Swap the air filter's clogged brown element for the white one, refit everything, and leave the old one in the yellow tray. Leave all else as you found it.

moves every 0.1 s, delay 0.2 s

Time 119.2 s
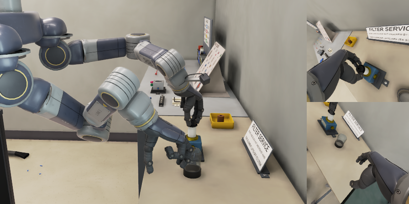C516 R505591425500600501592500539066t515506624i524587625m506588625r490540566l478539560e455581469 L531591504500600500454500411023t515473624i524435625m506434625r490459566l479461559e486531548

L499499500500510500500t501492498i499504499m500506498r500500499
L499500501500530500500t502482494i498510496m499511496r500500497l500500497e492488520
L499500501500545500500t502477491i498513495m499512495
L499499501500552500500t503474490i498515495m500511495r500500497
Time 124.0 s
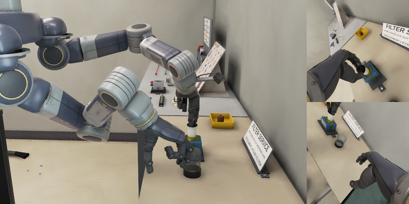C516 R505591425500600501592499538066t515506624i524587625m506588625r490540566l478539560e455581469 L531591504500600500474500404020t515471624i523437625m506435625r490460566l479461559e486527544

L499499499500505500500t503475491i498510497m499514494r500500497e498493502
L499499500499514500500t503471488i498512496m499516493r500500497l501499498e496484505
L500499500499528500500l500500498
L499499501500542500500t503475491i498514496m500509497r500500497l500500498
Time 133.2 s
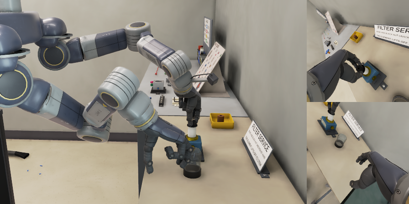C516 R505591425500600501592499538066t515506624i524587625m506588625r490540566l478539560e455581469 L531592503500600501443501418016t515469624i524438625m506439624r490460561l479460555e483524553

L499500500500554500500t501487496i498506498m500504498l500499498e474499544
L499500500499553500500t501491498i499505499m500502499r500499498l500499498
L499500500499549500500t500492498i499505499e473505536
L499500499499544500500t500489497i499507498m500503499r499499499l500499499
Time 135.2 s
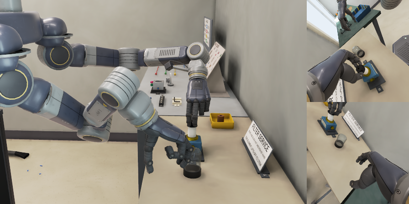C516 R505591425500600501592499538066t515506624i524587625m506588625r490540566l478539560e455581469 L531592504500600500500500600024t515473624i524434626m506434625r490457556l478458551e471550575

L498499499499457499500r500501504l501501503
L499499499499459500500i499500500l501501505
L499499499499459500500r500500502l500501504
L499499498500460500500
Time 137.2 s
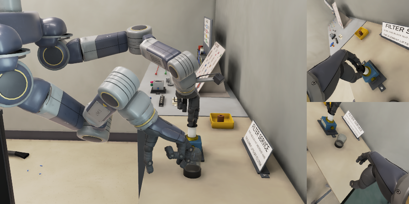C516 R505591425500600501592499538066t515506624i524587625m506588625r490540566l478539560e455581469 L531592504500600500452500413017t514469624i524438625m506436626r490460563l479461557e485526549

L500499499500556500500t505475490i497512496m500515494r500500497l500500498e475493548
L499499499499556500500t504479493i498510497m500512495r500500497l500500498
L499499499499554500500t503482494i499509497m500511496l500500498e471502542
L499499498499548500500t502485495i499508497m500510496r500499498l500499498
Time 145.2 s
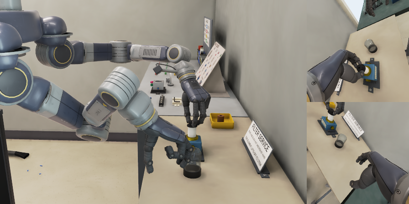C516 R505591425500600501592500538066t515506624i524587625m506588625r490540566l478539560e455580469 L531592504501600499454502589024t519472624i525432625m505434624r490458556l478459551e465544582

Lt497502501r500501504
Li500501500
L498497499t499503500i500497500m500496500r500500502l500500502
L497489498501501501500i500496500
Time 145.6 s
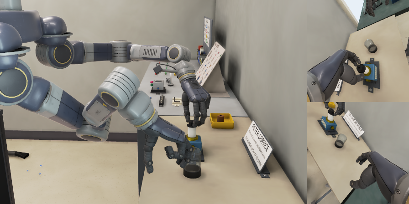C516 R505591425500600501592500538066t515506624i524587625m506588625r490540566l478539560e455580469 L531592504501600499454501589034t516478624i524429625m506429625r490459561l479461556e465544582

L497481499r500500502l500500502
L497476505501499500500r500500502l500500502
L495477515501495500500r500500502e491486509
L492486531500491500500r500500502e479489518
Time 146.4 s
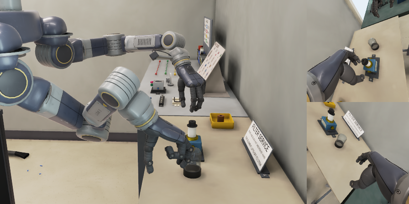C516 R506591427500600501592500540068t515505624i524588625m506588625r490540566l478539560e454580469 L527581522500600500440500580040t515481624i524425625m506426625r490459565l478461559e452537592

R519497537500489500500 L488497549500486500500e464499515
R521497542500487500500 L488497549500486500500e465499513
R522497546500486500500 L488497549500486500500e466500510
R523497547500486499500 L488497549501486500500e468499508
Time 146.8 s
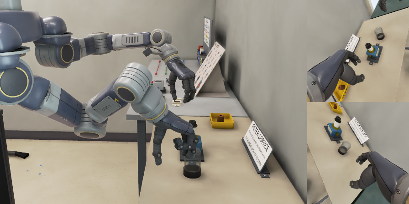C516 R513590440500600500586500552068t515505624i524588625m506588625r490540566l478539560e451578473 L523580541500600500426500567040t515481624i524425625m506426625r490459565l478461559e436537599

R522498545501487499500 L488497547501486500500e471499505
R520501541501488499500 L489497543500488500500e475499504
R517505533501490499500 L491498537500490500500
R510511519500494499500 L493498527501492501500
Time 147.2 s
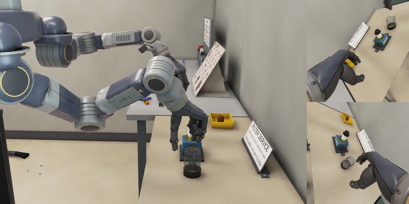C516 R523590460499600500573500568068t515505624i524588625m506588625r490540566l478539560e451574476 L518579563500600500414501550040t515481624i524425625m506426625r490459565l478461559e422537602

R504513507500498500500 L495498516501495501500
R500507501501499500500 L497498506500498500500
hold
hold
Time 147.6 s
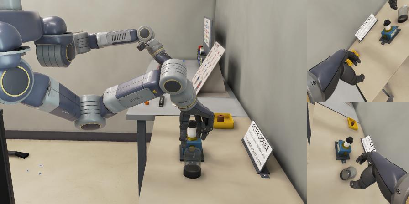C516 R527594468499600500568501574068t515505624i524588625m506588625r490540566l478539560e451575476 L516579574500600500409500542040t515481624i524425625m506426625r490459565l478461559e418537602

hold
R499500499
hold
R499500499 L500499498
R499500499
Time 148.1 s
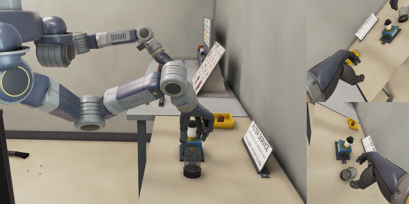C516 R527594468500600500567500574068t515505624i524588625m506588625r490540566l478539560e451575476 L516579574500600500409500542040t515481624i524425625m506426625r490459565l478461559e417537602

L499499498
hold
hold
R499505499t500503500i500498500m500497500
R499511499t501507500i499497500
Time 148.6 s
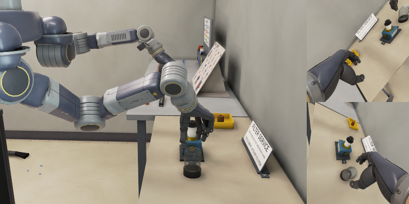C516 R527594468500600500567500574068t515505624i524588625m506588625r490540566l478539560e450575476 L516579573500600500409500542040t515481624i524425625m506426625r490459565l478461559e418537602

R498515499t501522499i499490500m500490499r500500498l501500498
R499516499t500503500i500498500m500498500r499500500l501500500
R499517499t501516497i500490499m500490498r500500498l500500499
R499517499t500491500i500502500m500502500r500500501l500500501e494506499
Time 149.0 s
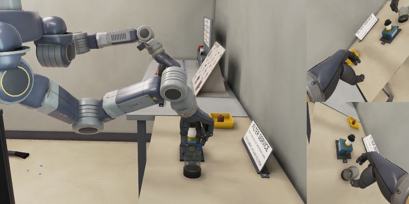C516 R527600468500600500567500574048t515519624i523581626m506581625r490540565l479539559e448579475 L516579573500600500409500542040t515481624i524425625m506426625r490459565l478461559e418537602

R499516499e495505500
R499514499t499489501i500504500m500504501
R499507499t500497501
hold
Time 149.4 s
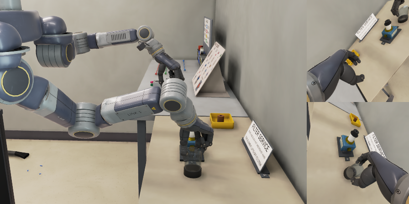C516 R527607468500600500567500574058t515510624i523583625m506583625r490540566l479539559e446581474 L516579573500600500409500542040t515481624i524425625m506426625r490459565l478461559e418537602

Rt500502500
R499499499t500503499i500496500m500496500
Rt500511499i500489500m500489500
Rt500504500i500497500m500498500
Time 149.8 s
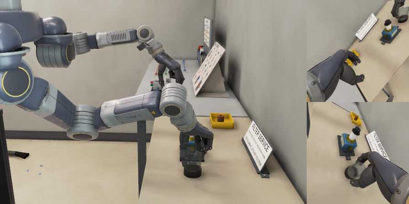C516 R527608468500600500567500574056t515511625i524582625m506582625r490540566l479539560e446582474 L516579573500600500409500542040t515481624i524425625m506426625r490459565l478461559e418537602

Rt501517498i499493499m500493498r500500498l500500498
Rt503533491i499486497m500487495r500500497
Rt504542485i498479495m500480493r500500497l501500497
Rt503539485r500500497
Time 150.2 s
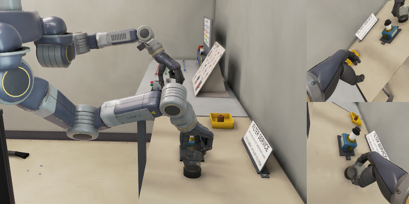C516 R527608468500600500567500574042t516520624i524577625m506577625r490540564l479539558e446582474 L516579573500600500409500542040t515481624i524425625m506426625r490459565l478461559e418537602

Rt504542483i497474493m499476492r500500497l501501498
Rr500500497l500500498
Rt503539485i498476494m500477493r500500497l500500498
Rt503535488i498480496m501482495l500500498
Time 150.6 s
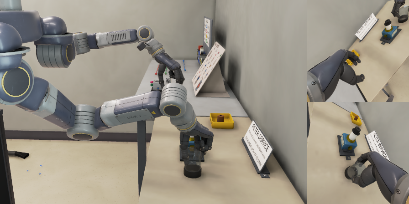C516 R527608468500600500567500574041t516520624i524576625m505576625r490540561l479540555e446582474 L516579573500600500409500542040t515481624i524425625m506426625r490459565l478461559e418537602

R499498499t502528492i498484497m501485496r500501497l500501498
R499492499t501522495i498487498m500488497l500501498
R499483499500498500500t500518496i499489498m500490498l500501498
R499473499500492500500t500516497i499491499m500491498r500501499
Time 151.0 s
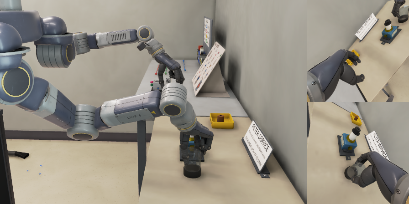C516 R527607468500600500567500574042t515519624i524576625m506576625r490541557l478541552e446581474 L516579573500600500409500542040t515481624i524425625m506426625r490459565l478461559e418537602

R499464499500486500500t501516497l500501499
R499459499500483500500t502523495i498488498m500488497r500502499e527475499
R499456499500482500500t503530492i498484497m500485496e528471498
R499457501500481500500t503532490i498483496m499484495e526470497
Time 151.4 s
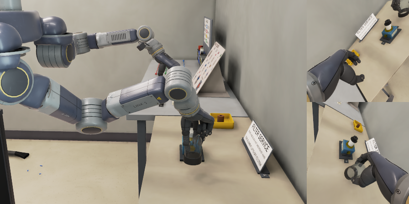C516 R527593468500600500553500585042t515518624i524576626m506576625r490542556l478542551e455574474 L516579573500600500409500542040t515481624i524425625m506426625r490459565l478461559e418537602

R500460504500481500500e521463502
R501468511500481500500t503531491i498484497r499500500e513453510
R501475519501481500500e507451512
R501484527501481500500t503528492i498485497m501486496e503467507
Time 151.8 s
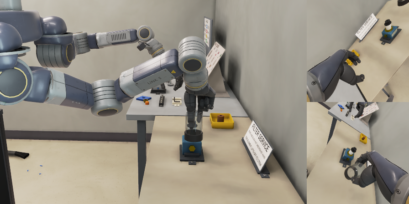C516 R528576471500600500527500596042t515519624i524575625m505576625r490543556l478542551e464557475 L516579573500600500409500542040t515481624i524425625m506426625r490459565l478461559e418537602

R502491532500482500500t502526493i498486497m501487496e504482501
R503496536500482500500t502524494i498488497m500488497e505488498
R503498539500481500500t502522495m500489497e506489496
R503499540501481499500i498489498e507487495
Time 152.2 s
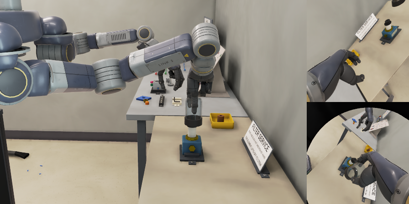C516 R529572485499600500499500600042t515518624i524575625m506576625r490543556l478542551e466547477 L516579573500600500409500542040t515481624i524425625m506426625r490459565l478461559e418537602

R503502538501482499500t502523495i498488498
R502511528501483500500t502525494i498487498m500488497
R500521516501485500500t502528492i498485497m500487496
R499529506501488500500t502530492m500486496
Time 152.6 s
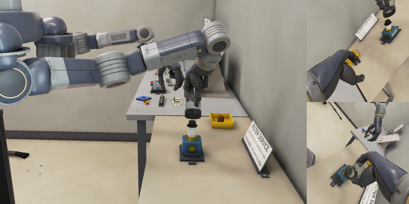C516 R531574501499600499471500596042t516518624i524576625m506576625r490543556l478542551e470542473 L516579573500600500409500542040t515481624i524425625m506426625r490459565l478461559e418537602

R499531501500490499500i498484497m500485496
R499526499500492499500t503531491
R499519498501495500500
R498513498501497500500t502530492m500486496
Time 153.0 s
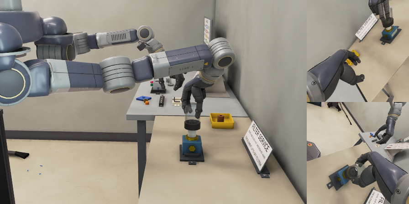C516 R531586503500600499456500590042t515518624i524575626m506575625r490543556l478542551e472546470 L516579573500600500409500542040t515481624i524425625m506426625r490459565l478461559e418537602

R498509498t502528493i498485497
R499506499
R499505499t502525493i499487497m500488496
R498503498t502524494m500489497
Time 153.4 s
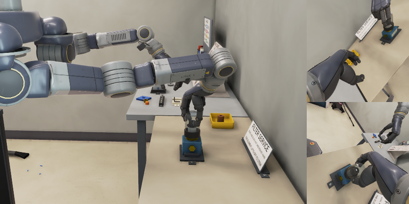C516 R531591503500600500454500589042t516518624i524575626m506575625r490543556l478542551e473549469 L516579573500600500409500542040t515481624i524425625m506426625r490459565l478461559e418537602

R499501498t501523495
Rt502527493i498485497m500486496
Rt502529492i498484497m500485496
R499500498500501500500t502526493i498486497m500487496
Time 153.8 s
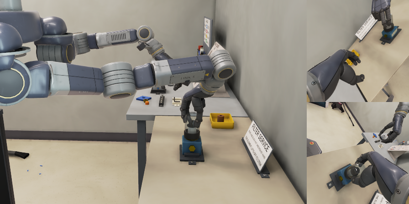C516 R531592503500600500454500589042t516519624i524576625m506576625r490543556l478542551e473549469 L516579573500600500409500542040t515481624i524425625m506426625r490459565l478461559e418537602

R498500498500508500500t501521495i498488498m500489497
R498500498500518500500t501517497i498490499m500491498
R498500498500530500500t501514497i498491498m500492498e474514523
R498501498500540500500t502512498i499492499m500493499
R498501498500546500500m500493498e462515527
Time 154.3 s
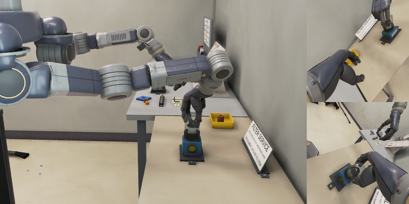C516 R531592503500600500471500596043t515519624i524576626m506577625r490543556l478542551e466553475 L516579573500600500409500542040t515481624i524425625m506426625r490459565l478461559e418537602

R498500498500548500500t502516497i499490498m500491497
R498501499499549501500t502520496i498488498m500489497
R498501499499550501500t503522495i498487497m500487497e458512517
R498501499500550500500t503524494i498486497
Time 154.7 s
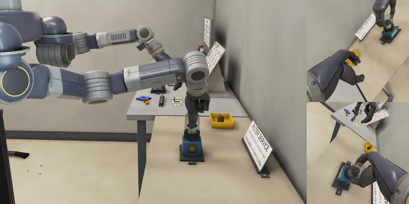C516 R531592503500600501538499592043t515519624i524576625m506577625r490543556l478542551e448560485 L516579573500600500409500542040t515481624i524425625m506426625r490459565l478461559e418537602

R497501499500549500500
R498500499499548500500m500486496e471505507
R498501500499548500500t503523495
R498501500500548500500
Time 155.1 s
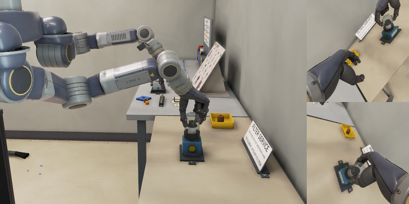C516 R530592503500600501594500535042t516520624i524577625m506577625r490543556l478542551e433563490 L516579573500600500409500542040t515481624i524425625m506426625r490459565l478461559e418537602

R498501501500547500500t502522495m500487497
R498501501499548501500
R499501501500549501500t501520496i498487498m500488498
R499501501500546501500m500489497
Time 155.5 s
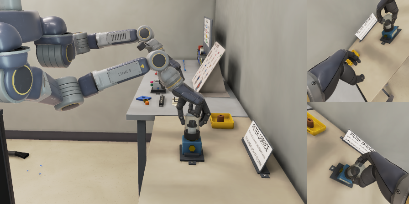C516 R530592503500600501596500474042t516519624i524576625m506577625r490543556l478542551e433563490 L516579573500600500409500542040t515481624i524425625m506426625r490459565l478461559e418537602

R499501501500542501500t502520496i498488498
R499501500500538501500t502515497i499491499m500492498
R499501500500530501500t501505500i500497500m500497500
R498501500500521501500t501499500i500501500m500501500
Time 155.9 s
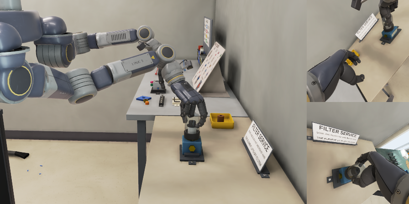C516 R531592504501600500559500419042t514519624i524576625m506576625r490543556l478542551e447553488 L516579573500600500409500542040t515481624i524425625m506426625r490459565l478461559e418537602

R498501500500503501500t501498500i500502500m500502500
R498501500500486501500t501497500i500503500m500503500e481509508
R497500499500472500500t501496500i500504500m500504500
R497499499500464500500t500495500i500505500m500505500r500500503l501498504
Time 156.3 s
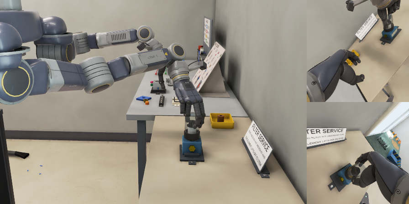C516 R531593504500600500544500410047t515516624i524578625m506579625r490543556l478542551e450551487 L516579573500600500409500542040t515481624i524425625m506426625r490459565l478461559e418537602

R498498498500459499500i499503500m500502500r500499504l500499503
R499498497500454499500r500498507l501498505
R499499496500451500500l500500503
R499499496500451500500r500501503l500500503e491519495
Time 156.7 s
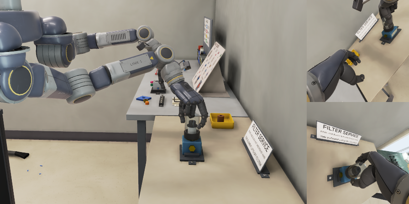C516 R530593504500600500584500446056t515512624i524582625m506583625r490542560l478540554e434562490 L516579573500600500409500542040t515481624i524425625m506426625r490459565l478461559e418537602

R499498497500451499500r500500502l500500502e504519491
R499498498500450499500
R500499498500450500500l501500501
R499500499500449500500r500499501l501500501
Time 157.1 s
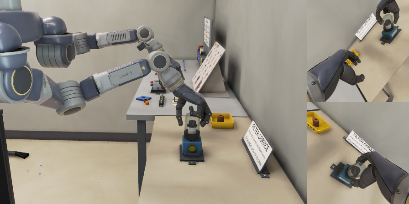C516 R530592503500600500596500526056t515511624i523582625m506583625r490541565l478540558e434568488 L516579573500600500409500542040t515481624i524425625m506426625r490459565l478461559e418537602

R499499499500448500500
R500499499501447500500r500500501e542485487
R500499499501447500500t500505500i500495500m500495500l500499501
R499498499500447500500
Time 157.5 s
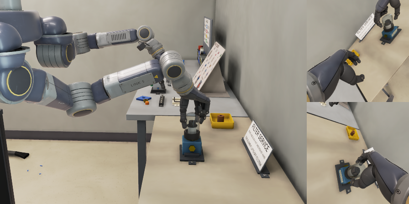C516 R531592503500600499559500580056t515511624i523582625m506583625r490540566l479540559e448565483 L516579573500600500409500542040t515481624i524425625m506426625r490459565l478461559e418537602

R498499499500450500500t500505500i500495500m500495500
R498499498500462501500t500504500i500495500m500495500
R498499498500477501500t500499500i500499500m500499500e521484486
R498499499500497500500t501518497i499491499m500492498r500500498l501501498
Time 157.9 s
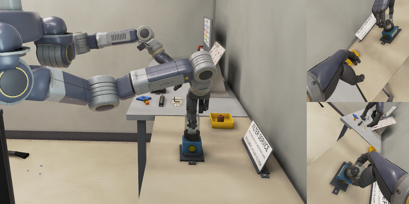C516 R531592503500600500489500599047t515515624i523577625m506577625r490540566l478539560e465558474 L516579573500600500409500542040t515481624i524425625m506426625r490459565l478461559e418537602

R498499499500516500500t503535490i499483496m500484494r500500497
R498499499501535500500t504544483i498477494m499479492r500500497l501500497
R499499499500547500500t505540486i498480495m499481493r500500497l501500497e461518523
R499499499500552500500t505537488m500481494r500500497
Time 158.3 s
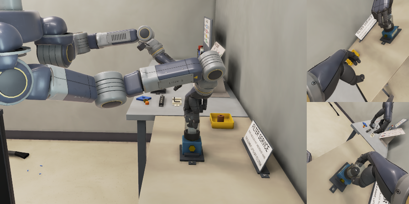C516 R531592503500600500503500600041t514519624i524575625m506575625r490540563l479539557e461560477 L516579573500600500409500542040t515481624i524425625m506426625r490459565l478461559e418537602

R499499499500553500500t504530491i498483496m501484495r500500497l500500498
R499499499500552500500t503523495i498487498m500488497r500500497l500500498e459513515
R499499499500552500500t503517497i498491499m500491498l500500498
R498499499500551500500t503512498i498493499m500493499r500501497l500501498
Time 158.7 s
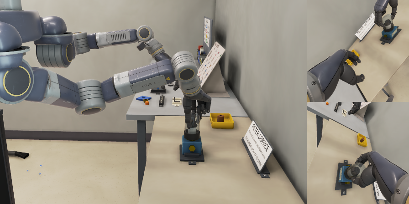C516 R531592503499600500572500570042t514518624i525575625m506575625r490540560l479539554e443567485 L516579573500600500409500542040t515481624i524425625m506426625r490459565l478461559e418537602

R499500499499551499500t503508499i499495499m500495499l500501498
R499500500499550500500t502506499i499495499m500496499l500501499e488496505
R499500500500550500500t502510499i499493499m500494499r500502499
R499500500500551500500t502518497i499490499m500491498l500501500
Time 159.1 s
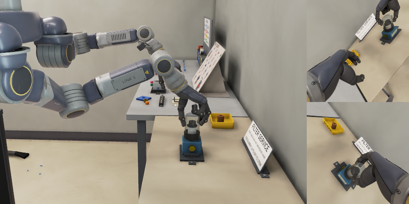C516 R531592503500600500599500510044t515517624i524576625m506576625r490541557l478540552e433568488 L516579573500600500409500542040t515481624i524425625m506426625r490459565l478461559e418537602

R499500500499551500500t503526494i498486497m500487496
R499500500499548500500t504527493i498486497m500487496
R499500499499544500500t504525494i498487497l500500499
R499499499500538501500t503515498i499492499m500492499
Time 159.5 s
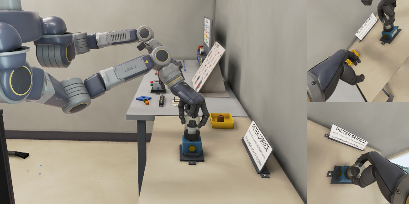C516 R531592503500600501580500440042t514518624i524575625m506575625r490543557l478541552e441561488 L516579573500600500409500542040t515481624i524425625m506426625r490459565l478461559e418537602

R499499499500530501500t500502500i500499500m500499500l500500501
R499499499500520500500t500499500i500501500m500501500l500500501
R498499498500510500500t501498500i500502500m500502500
R498499498t501497500i500503500m500503500
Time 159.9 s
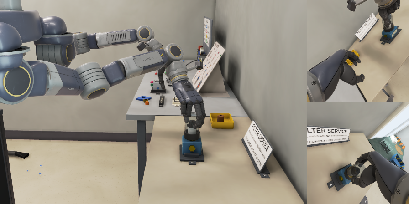C516 R531592503501600500540500408044t513517624i524576626m506576626r490543557l478541552e455550484 L516579573500600500409500542040t515481624i524425625m506426625r490459565l478461559e418537602

Rt501495500i500506500m500505500r500499501l501500501
Rr500498503l501499503
Rr500497504
Rr500499506l501498505
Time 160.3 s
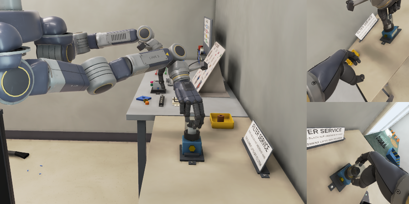C516 R531592503501600500535500406053t514513624i524581626m506581626r490542557l478541553e456549484 L516579573500600500409500542040t515481624i524425625m506426625r490459565l478461559e418537602

Rt501500500i499500500
R498499498r500501503l500499504
Rr500500502l500500502
Rr500500502
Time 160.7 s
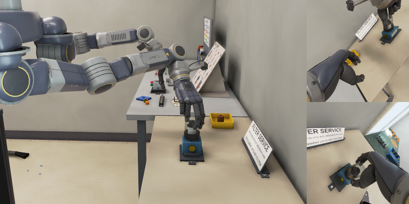C516 R531592503500600500535500406056t515511624i524583626m506582626r490540564l479539558e456549484 L516579573500600500409500542040t515481624i524425625m506426625r490459565l478461559e418537602

hold
hold
R498499498500493500500
R498499498500484500500e478514511
R498500499500473500500
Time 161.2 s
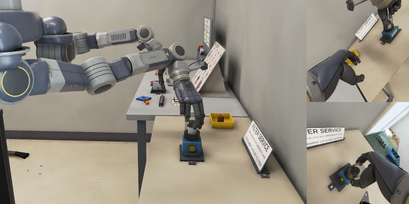C516 R531592503500600500536500407056t515511624i523583626m506582626r490540566l479539559e454550485 L516579573500600500409500542040t515481624i524425625m506426625r490459565l478461559e418537602

R498500499500464500500
R498499498500458499500
R499498498500452499500
R500499498500449499500
